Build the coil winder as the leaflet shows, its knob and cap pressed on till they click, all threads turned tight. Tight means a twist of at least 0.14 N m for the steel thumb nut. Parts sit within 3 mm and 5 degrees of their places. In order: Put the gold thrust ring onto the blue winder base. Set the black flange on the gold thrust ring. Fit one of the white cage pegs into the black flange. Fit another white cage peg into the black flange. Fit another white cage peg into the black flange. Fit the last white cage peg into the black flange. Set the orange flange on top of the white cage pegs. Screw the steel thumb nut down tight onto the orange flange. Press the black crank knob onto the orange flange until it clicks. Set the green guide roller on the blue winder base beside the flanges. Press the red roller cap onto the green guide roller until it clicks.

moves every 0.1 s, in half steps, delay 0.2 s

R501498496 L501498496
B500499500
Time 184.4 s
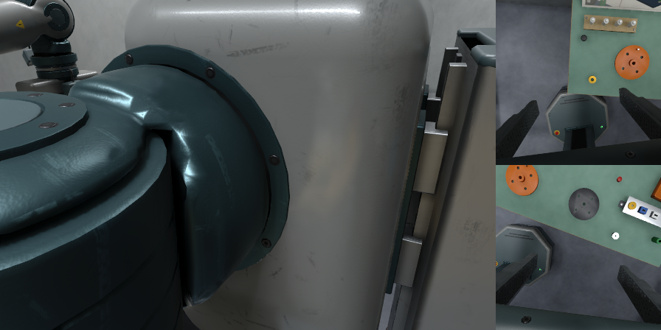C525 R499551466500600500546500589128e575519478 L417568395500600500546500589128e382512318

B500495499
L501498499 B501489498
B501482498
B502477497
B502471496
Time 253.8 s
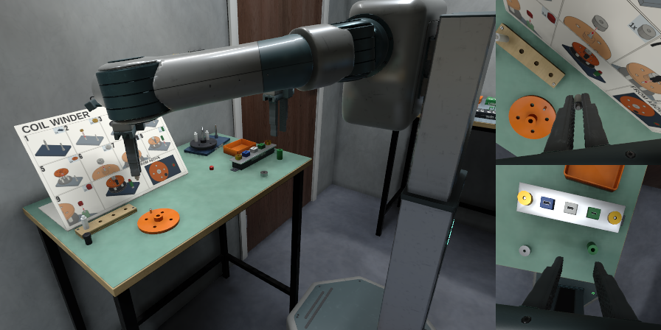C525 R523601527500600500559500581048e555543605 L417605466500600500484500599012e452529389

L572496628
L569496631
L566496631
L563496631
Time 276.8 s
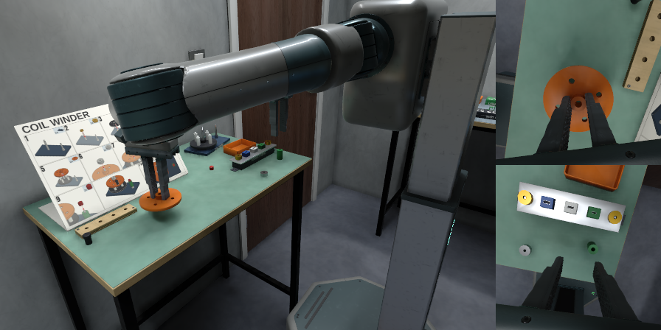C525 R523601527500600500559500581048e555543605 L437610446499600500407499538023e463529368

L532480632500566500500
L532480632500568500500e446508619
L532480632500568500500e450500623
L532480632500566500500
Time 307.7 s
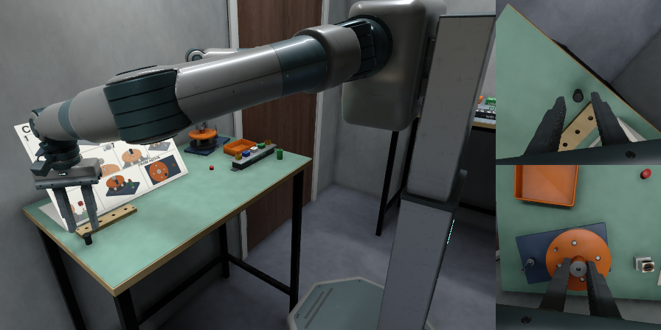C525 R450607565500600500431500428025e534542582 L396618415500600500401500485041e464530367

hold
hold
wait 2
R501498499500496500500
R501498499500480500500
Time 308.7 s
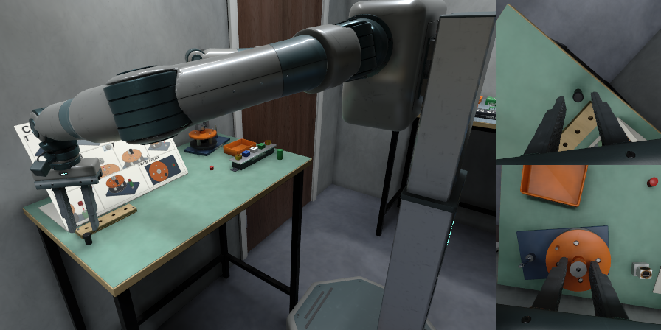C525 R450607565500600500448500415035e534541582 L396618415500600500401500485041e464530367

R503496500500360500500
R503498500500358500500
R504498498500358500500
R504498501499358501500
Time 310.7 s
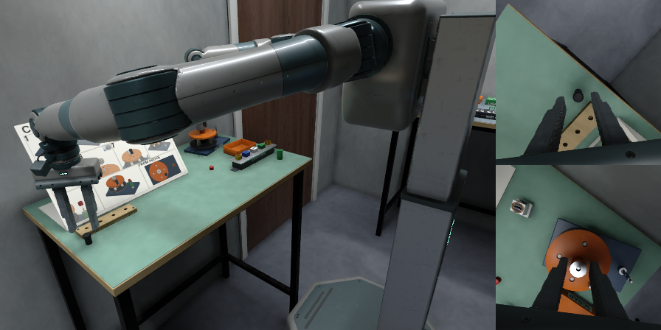C525 R450607565500600500523500597035e533534583 L396618415500600500401500485041e464530367

hold
hold
R504498501500502500500
R504498501500516500500
R504500501500534500500
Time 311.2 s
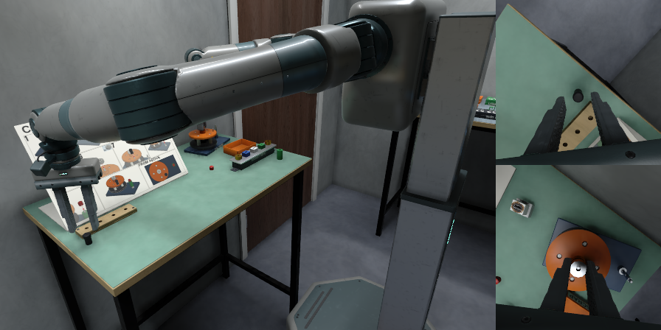C525 R450607565500600500524500597023e533534583 L396618415500600500401500485041e464530367

R503500500500560500500
R503500500500584500500
R503500500500610500500e498514490
R503500500501628501500
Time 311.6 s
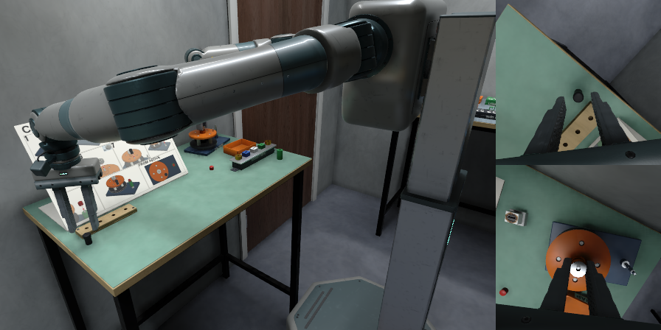C525 R450607565500600500550500587023e533534583 L396618415500600500401500485041e464530367

R504500501501640501500
R504500501500644500500
R504500501500644500500
R504500501500644500500
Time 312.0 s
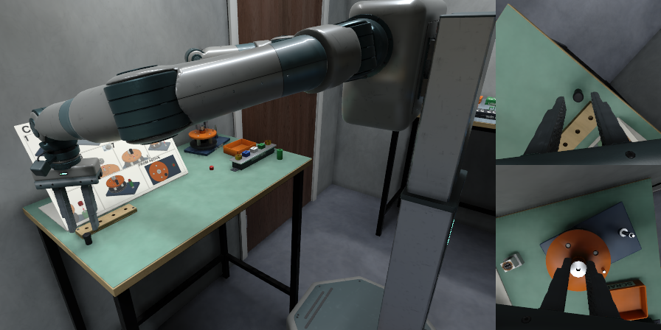C525 R450607565500600500596500528023e534536583 L396618415500600500401500485041e464530367

R503500500500644500500
R503500500500644500500
R503498500500644500500
R503498500500644500500
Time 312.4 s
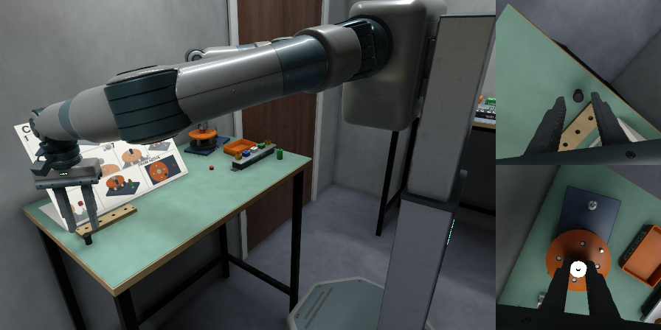C525 R450607565500600500585500448023e534537583 L396618415500600500401500485041e464530367

R503498500500644500500e495516487
R503498500500644500500
R503498500500644500500
R503498500500642500500
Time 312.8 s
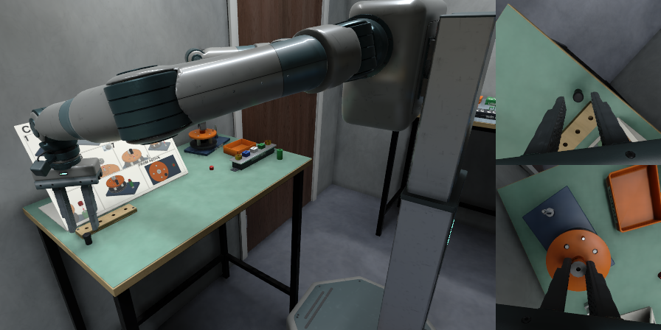C525 R450607565500600500519500402023e534539582 L396618415500600500401500485041e464530367

R503498500500632500500
R504498501500614500500
R504498501500578500500
hold
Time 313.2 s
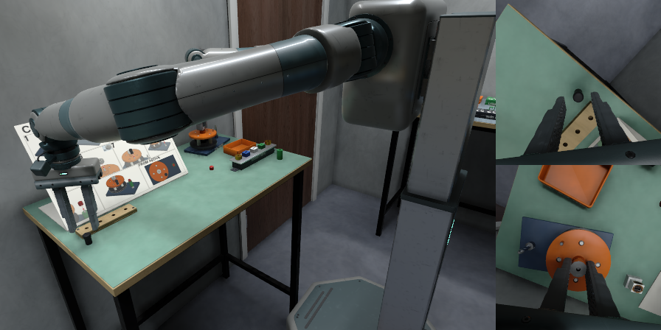C525 R450607565500600500452500413023e534541582 L396618415500600500401500485041e464530367

hold
hold
hold
R503498500500500500512
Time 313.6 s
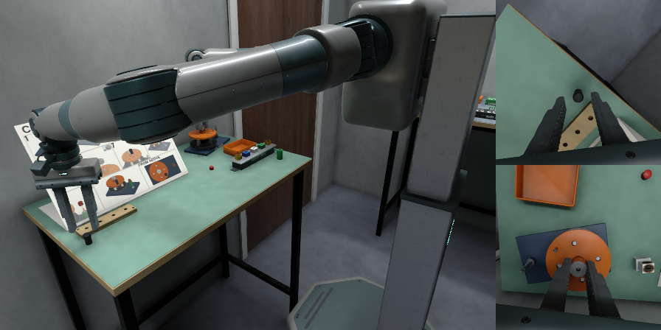C525 R450607565500600500431500428023e534541582 L396618415500600500401500485041e464530367

hold
hold
hold
R504498498500496500500
R506498500500480500500
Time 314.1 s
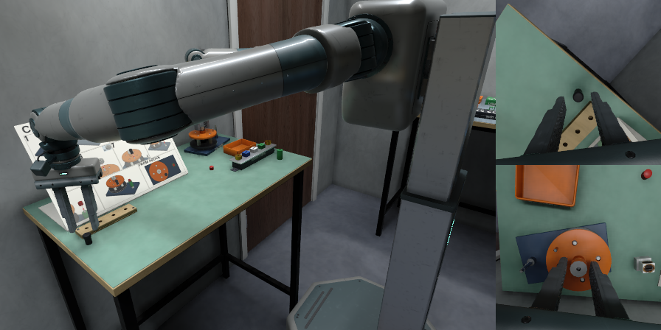C525 R450607565500600500431500428035e534541582 L396618415500600500401500485041e464530367

R504498501500456500500
R504498501499420501500
R503498500499388501500
R503498500500368500500
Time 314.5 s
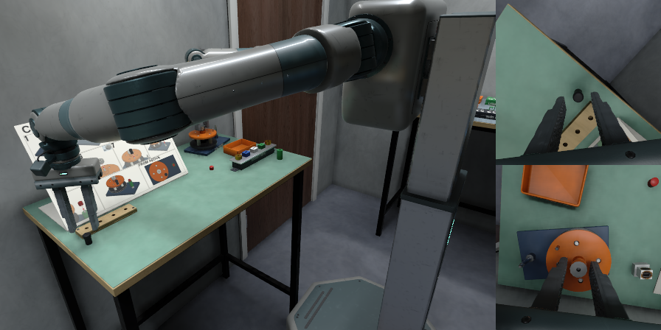C525 R450607565500600500448500415035e534541582 L396618415500600500401500485041e464530367

R503496500500360500500
R503496500500358500500
R504498498500358500500
R504498501499358501500
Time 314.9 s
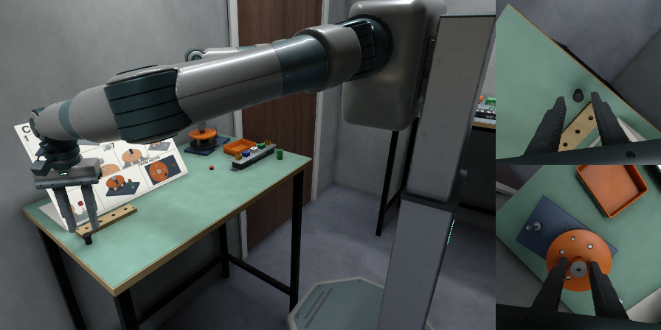C525 R450607565500600500523500403035e534539582 L396618415500600500401500485041e464530367

R504498501499356501500e496498496
R504496501499356501500
R503498500500358500500
R503498500500358500500
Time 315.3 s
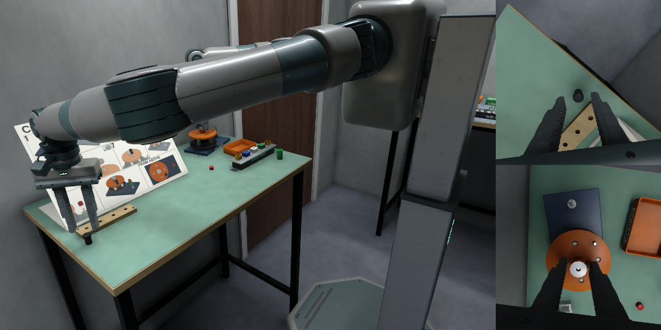C525 R450607565500600500587500451035e534538583 L396618415500600500401500485041e464530367

R503498500500358500500
R504498498500358500500
R504498501500358500500
R504498501500358500500
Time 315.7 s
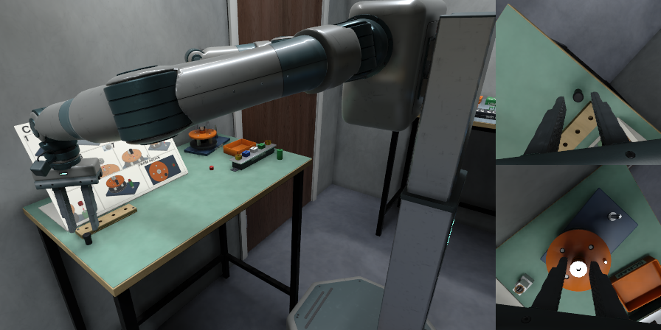C525 R450607565500600500595500530035e534536583 L396618415500600500401500485041e464530367

R503496500500362500500
R503496500500382500500
R503498500500410500500
R506498500500446500500
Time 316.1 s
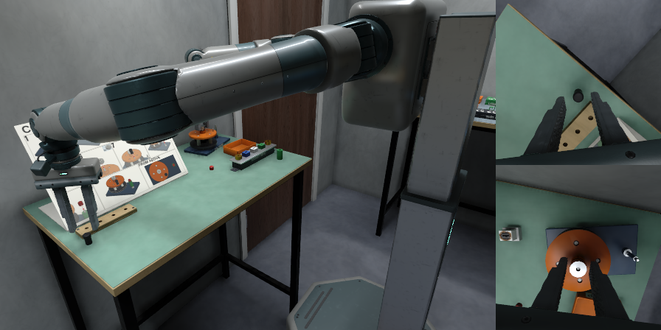C525 R450607565500600500546500589035e533534583 L396618415500600500401500485041e464530367

hold
hold
R503498500500498500465
hold
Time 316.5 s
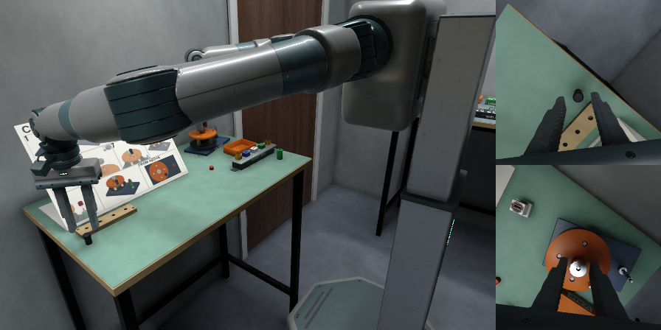C525 R450607565500600500523500597035e533534583 L396618415500600500401500485041e464530367

hold
hold
R503498500499504501500
R503498500499516501500
R503500500499534501500
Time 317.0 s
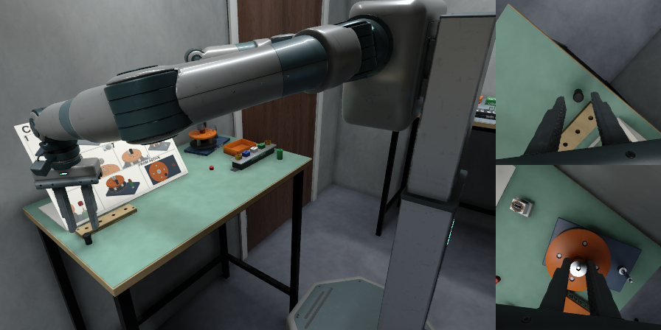C525 R450607565501600500523500597024e533534583 L396618415500600500401500485041e464530367

R503500500500560500500
R503500500500586500500
R503500500500610500500
R503500500500628503500e497516494
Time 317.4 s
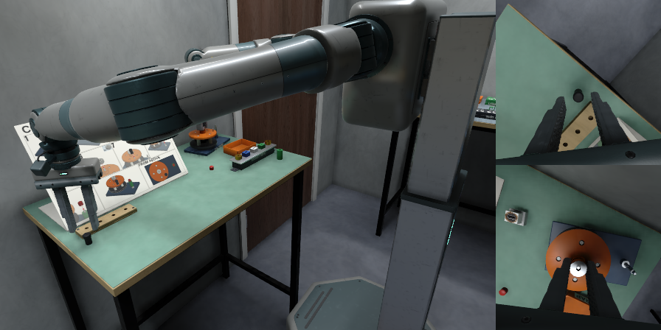C525 R450607565501600500550500587024e533534583 L396618415500600500401500485041e464530367

R503500500501638501500
R504500501500642500500
R504500501500644500500
R504500501500644500500
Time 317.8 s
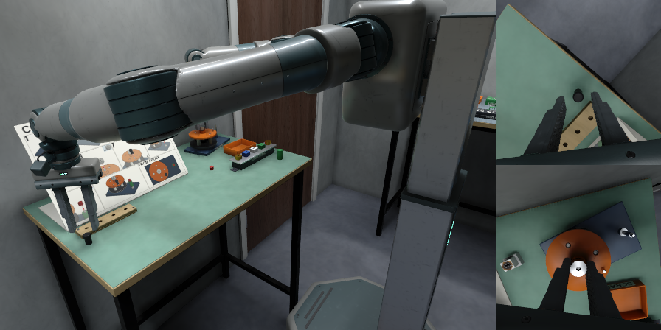C525 R450607565500600500593500538024e533536583 L396618415500600500401500485041e464530367

R504500501500646500500
R504498501500646500500
R504498501500644500500
R504498501500644500500
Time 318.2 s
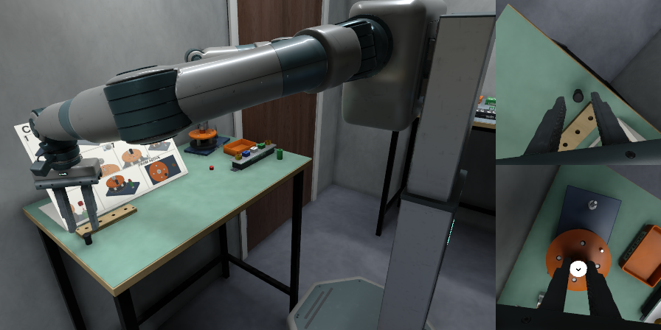C525 R450607565500600500590500457024e533537583 L396618415500600500401500485041e464530367

R504498501500644500500
R504498501500644500500e497518489
R506498500500644500500
R506498500500642500500
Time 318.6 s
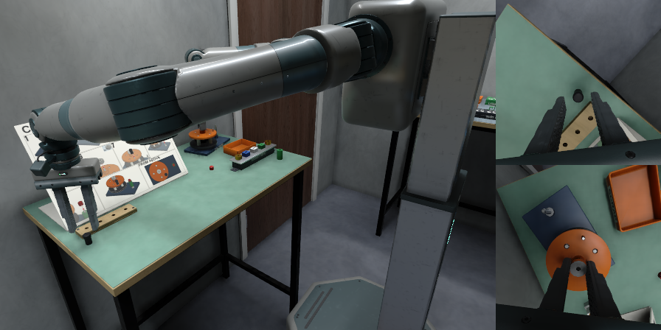C525 R449607565500600500519500402024e534539583 L396618415500600500401500485041e464530367

R506498500500632500500
R506498500500614500500
R506498500500576500500
R506498500500540500500
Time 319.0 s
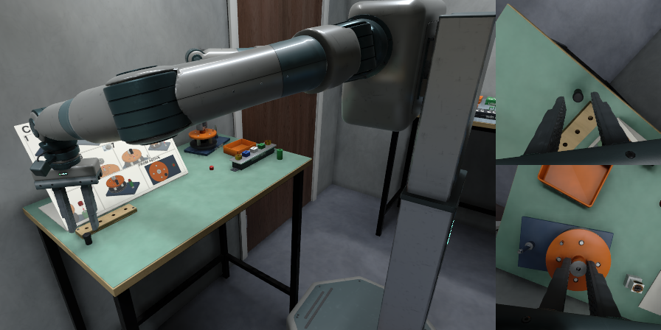C525 R450607565500600500452500413024e534541582 L396618415500600500401500485041e464530367

hold
hold
hold
R506498500500500500511
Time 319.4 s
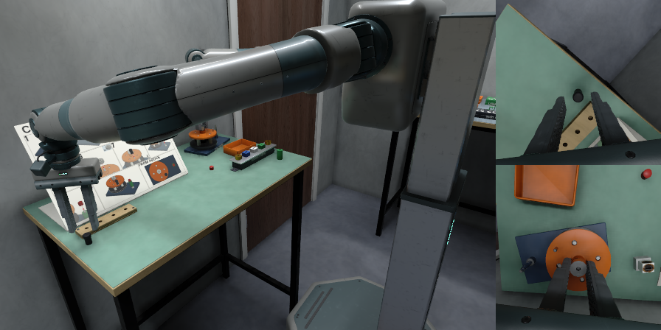C525 R450607565500600500431500428024e534542582 L396618415500600500401500485041e464530367

hold
hold
hold
R501498499500496500500
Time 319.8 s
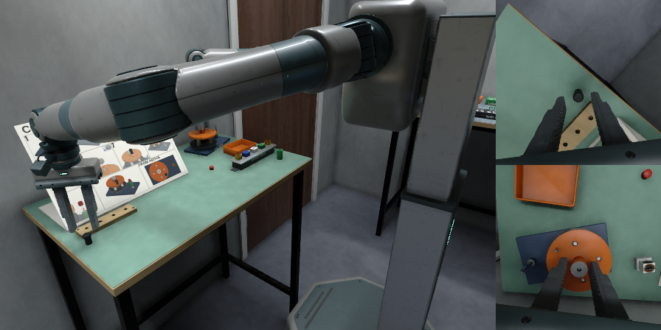C525 R450607565500600500431500428035e534542582 L396618415500600500401500485041e464530367

R501498499500478500500
R503498500500454500500
R503498500500418500500
R504496501500388500500
R503496500500368500500
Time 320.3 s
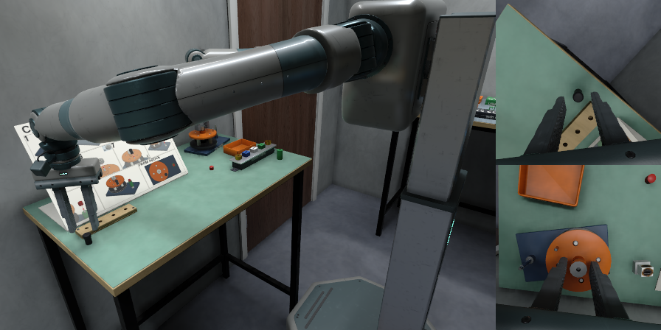C525 R450607565500600500438500421035e534542582 L396618415500600500401500485041e464530367

R503496500500360500500
R503498500500358500500
R504498498500358500500
R504498501499358501500
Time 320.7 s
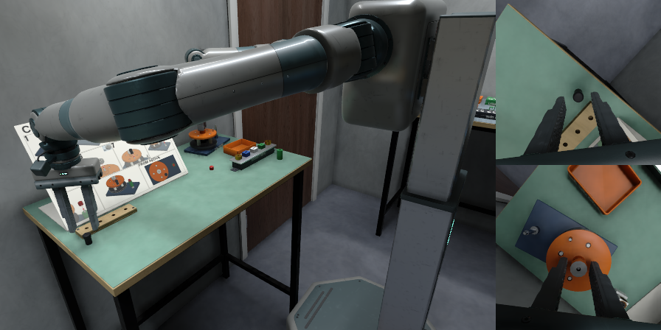C525 R450607565500600500503500400035e534539582 L396618415500600500401500485041e464530367

R504498501499358501500
R504498501499358501500
R503498500500358500500
R504498498500358500500
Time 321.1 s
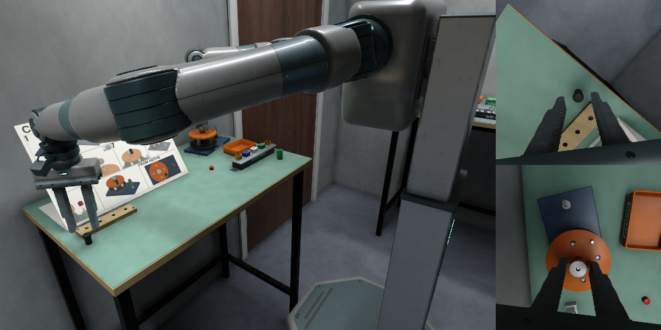C525 R450607565500600500581500442035e534537583 L396618415500600500401500485041e464530367

R503498500500358500500
R504498501500356500500
R504496501500356500500
R503496500500358500500e495498490
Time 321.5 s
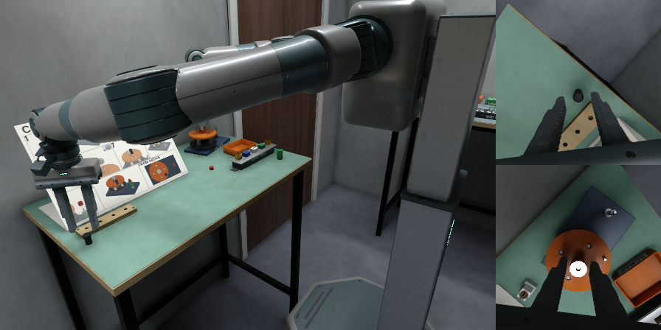C525 R450607565500600500600500510035e534536583 L396618415500600500401500485041e464530367

R503498500500362500500
R503498500500384500500
R504498501500410500500
R504496501500446500500
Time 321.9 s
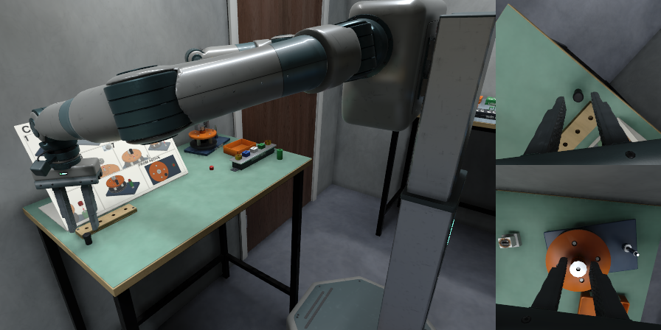C525 R450607565500600500560500580035e533535583 L396618415500600500401500485041e464530367

hold
R504498498
R504498498500500500465
hold
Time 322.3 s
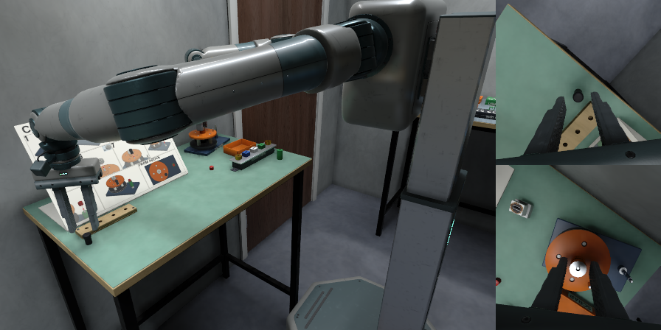C525 R450607565500600500523500597035e533534583 L396618415500600500401500485041e464530367

hold
hold
R503498500500502500500
R503500500500516500500
R503500500500534500500
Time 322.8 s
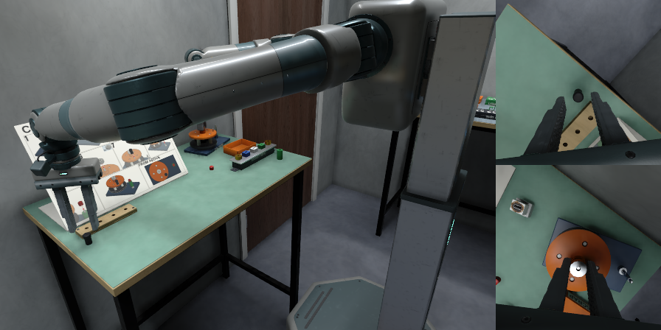C525 R450607565500600500524500597025e533534583 L396618415500600500401500485041e464530367

R503500500501560501500
R503500500501584501500
R504500501500610500500
R504500501500628500500
